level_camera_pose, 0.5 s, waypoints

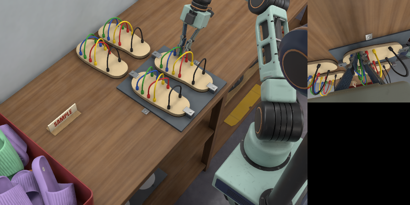R 121 1134 1099, -28 88 -38, 79 -1 -61, 11. Base. Camera 1191, 0 80 60, 100 0 0
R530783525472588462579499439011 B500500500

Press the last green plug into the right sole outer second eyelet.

R530782525472588462579499439000
